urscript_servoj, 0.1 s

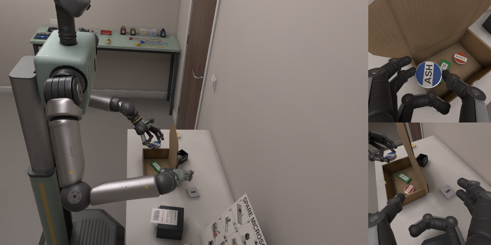R joints 8 47 -8 98 -69 5 119, 510 -224 205, 29 76 -58, 93 -37 -1, 96, tips 0 -56 145, 23 58 146, 0 58 147, -23 -22 97. L joints -27 8 -11 123 -20 -45 92, 428 78 127, 64 -38 -67, -54 -84 -4, 45, tips 0 31 145, 23 -42 147, 0 -32 149, -23 22 97. Torso joints 941. Base. Camera 314 -1155 1158, 17 80 -58, 99 -12 12
servoj([0.1448, 0.8267, -0.1414, 1.7174, -1.2024, 0.0830, 2.0841]) # right
rq_move(60) # right
set_thumb([0.000, -0.056, 0.145]) # right
set_index([0.023, 0.058, 0.146]) # right
set_middle([0.000, 0.058, 0.147]) # right
set_ring([-0.023, -0.022, 0.097]) # right
servoj([-0.4784, 0.1420, -0.1937, 2.1480, -0.3573, -0.7939, 1.5984]) # left
rq_move(163) # left
set_thumb([0.000, 0.031, 0.145]) # left
set_index([0.023, -0.042, 0.147]) # left
set_middle([0.000, -0.032, 0.149]) # left
set_ring([-0.023, 0.022, 0.097]) # left
set_torso([0.941])
set_base([0.000, 0.000, 0.0000])

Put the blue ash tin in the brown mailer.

servoj([0.1737, 0.8114, -0.1891, 1.6746, -1.1865, 0.0929, 2.0471]) # right
rq_move(61) # right
set_thumb([0.000, -0.057, 0.145]) # right
set_middle([0.000, 0.058, 0.146]) # right
servoj([-0.5052, 0.0670, -0.3327, 2.1190, -0.1603, -0.7881, 1.3957]) # left
rq_move(193) # left
set_thumb([0.000, 0.021, 0.143]) # left
set_index([0.023, -0.041, 0.147]) # left
set_middle([0.000, -0.020, 0.147]) # left
set_ring([-0.023, 0.021, 0.097]) # left
set_base([0.000, 0.000, -0.0004])
